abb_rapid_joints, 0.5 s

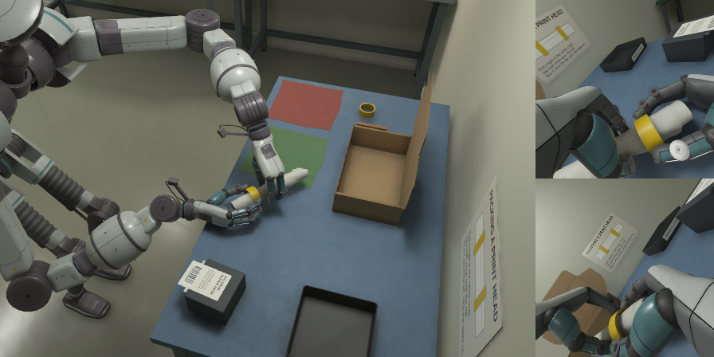R joints 49 22 -37 112 -30 -36 144, 792 13 912, 64 77 1, 77 -64 0, 50, tips 21 22 153, 29 92 154, 6 94 154. L joints 114 39 -88 94 73 -52 19, 834 53 909, 1 -2 -100, -77 64 -2, 32, tips 21 -29 154, 30 -81 155, 5 -82 155. Torso joints 385. Base. Camera 1096 -807 1939, -20 65 -74, 96 29 0
T_ROB_R: MoveAbsJ [48.6,21.7,-37.0,111.5,-30.4,-36.4,144.5], vmax, fine, tool0;
T_ROB_R: g_MoveTo 50.2;
T_ROB_R: Set_thumb [21.5,22.0,153.3];
T_ROB_R: Set_index [29.5,91.6,154.4];
T_ROB_R: Set_middle [6.0,93.6,154.4];
T_ROB_L: MoveAbsJ [114.3,39.4,-87.5,94.2,73.5,-51.8,19.3], vmax, fine, tool0;
T_ROB_L: g_MoveTo 32.0;
T_ROB_L: Set_thumb [21.2,-28.9,153.6];
T_ROB_L: Set_index [29.5,-81.0,154.7];
T_ROB_L: Set_middle [5.4,-81.7,154.8];
Set_torso [384.8];
Set_base [0.0,0.0,0.0];

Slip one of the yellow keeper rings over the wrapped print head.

T_ROB_R: MoveAbsJ [48.6,21.7,-37.0,111.6,-30.5,-36.4,144.5], vmax, fine, tool0;
T_ROB_R: g_MoveTo 63.9;
T_ROB_R: Set_thumb [21.2,14.2,153.4];
T_ROB_R: Set_index [29.4,101.0,154.6];
T_ROB_R: Set_middle [6.0,102.1,154.5];
T_ROB_L: MoveAbsJ [114.4,39.4,-87.5,94.3,73.5,-51.9,19.3], vmax, fine, tool0;
T_ROB_L: g_MoveTo 17.2;
T_ROB_L: Set_thumb [23.4,-58.0,145.8];
T_ROB_L: Set_index [29.4,-62.7,149.2];
T_ROB_L: Set_middle [6.0,-71.3,151.4];
Set_base [0.1,0.1,0.0];
